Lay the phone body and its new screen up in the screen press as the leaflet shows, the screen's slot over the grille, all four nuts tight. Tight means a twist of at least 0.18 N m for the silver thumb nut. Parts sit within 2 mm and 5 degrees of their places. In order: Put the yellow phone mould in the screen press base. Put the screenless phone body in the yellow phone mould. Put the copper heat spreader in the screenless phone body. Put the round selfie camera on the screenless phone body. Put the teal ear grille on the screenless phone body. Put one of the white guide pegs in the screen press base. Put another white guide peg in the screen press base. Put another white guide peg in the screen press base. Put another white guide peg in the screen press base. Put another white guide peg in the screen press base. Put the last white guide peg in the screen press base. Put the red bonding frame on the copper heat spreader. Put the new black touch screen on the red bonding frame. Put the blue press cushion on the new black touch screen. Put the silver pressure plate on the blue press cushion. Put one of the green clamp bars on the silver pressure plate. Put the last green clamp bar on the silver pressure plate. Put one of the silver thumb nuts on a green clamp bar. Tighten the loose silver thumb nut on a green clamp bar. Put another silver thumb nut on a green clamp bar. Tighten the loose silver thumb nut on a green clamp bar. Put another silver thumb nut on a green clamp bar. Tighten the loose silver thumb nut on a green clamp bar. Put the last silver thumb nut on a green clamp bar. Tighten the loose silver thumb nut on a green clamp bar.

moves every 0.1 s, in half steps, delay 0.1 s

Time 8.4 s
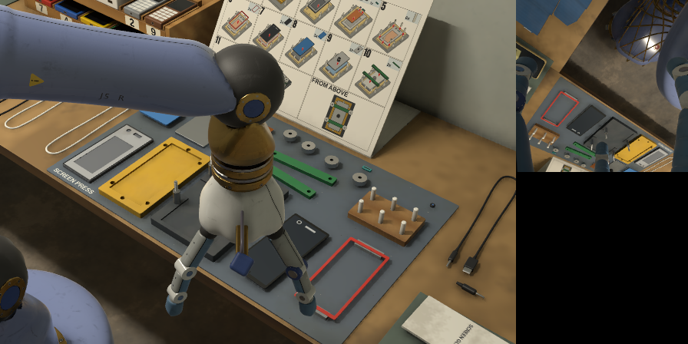C541 R499658385500600500413500550142t500418647i571541647m429541647e421579367

hold
B504498496
B513493485
B525486471
B533480461
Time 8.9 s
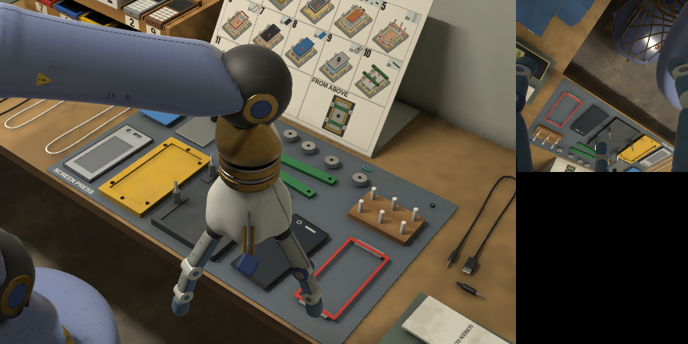C541 R502658385500600500415500553142t500418647i571541647m429541647e423579368

B537478457
B535479459
B529483466
B518489479
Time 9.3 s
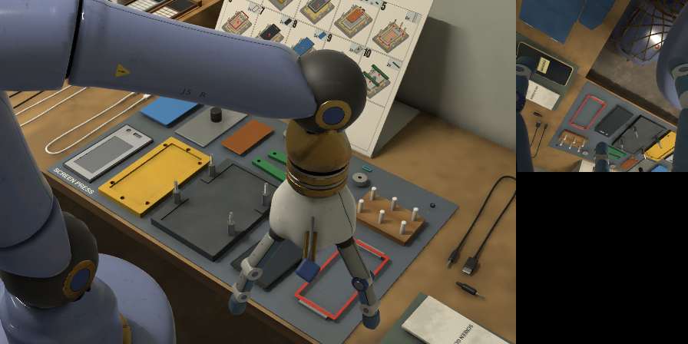C541 R518658383500600500422500562142t500418647i571541647m429541647e437579375

hold
hold
hold
hold
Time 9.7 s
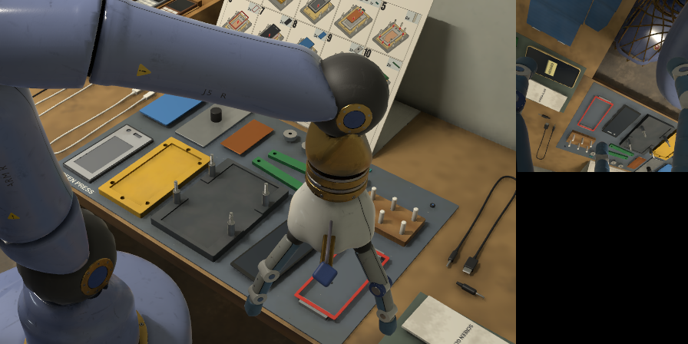C541 R521658382500600500423500564142t500418647i571541647m429541647e442579377

hold
hold
R492504512500506500500t500505500i496498500m504498500
R484512526500512500500t500510500i491495500m509495500
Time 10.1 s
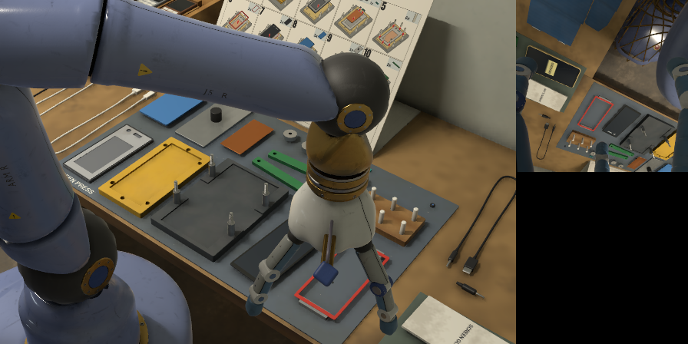C541 R521658382500600500423500564142t500418647i571541647m429541647e442579377

R470520547500520500500t500509500i494497500m506497500
R461526564500526500500t500509502i488493503m512493503
R452532578500532500500t500497500i500500499m500500499
R448536585501536501500t500499499i499499499m501499499
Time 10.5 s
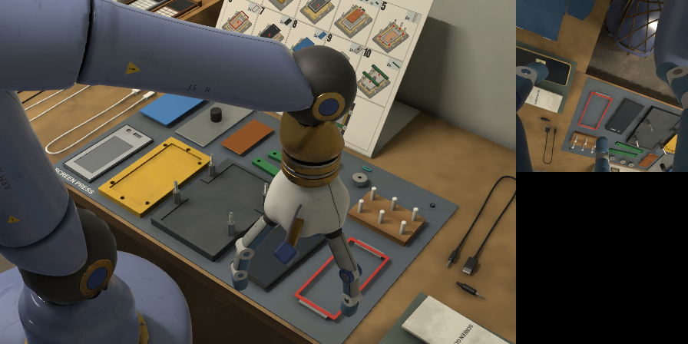C541 R516662391500600499432501574126t500429647i562536648m438536648e438580376

R446536586501536501500t500500498
R446536586501536501500t500504500i498499500m502499500
R445536587503536500500t500518502i477487501m523487501
R445536587503538500500t500501500i500500499m500500499
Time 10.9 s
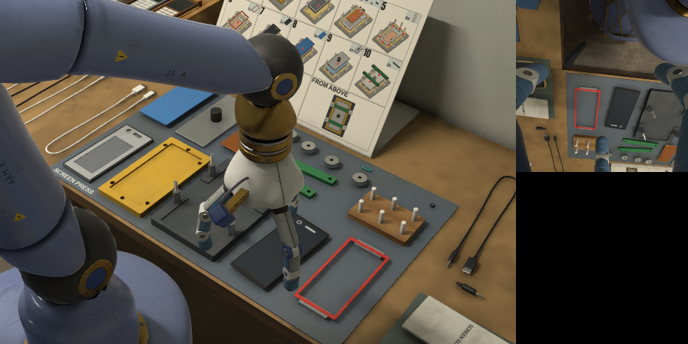C541 R504671411500600498457502590121t500431647i559534647m441534647e436580377

R445536587503538500500i506503499m494503499
R446538589501536501500
R446536589504536502500
R446536589504536502500
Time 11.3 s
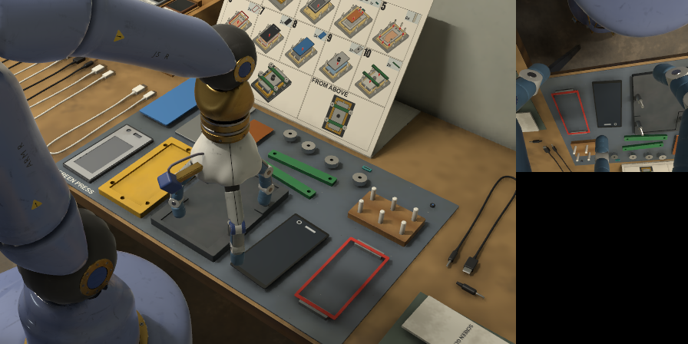C541 R494677427501600498479502598120t500431647i559534647m441534647e438579381

R445536587504536502500
R446536589503536503500
R447536587503538500500
R446536589503538500500
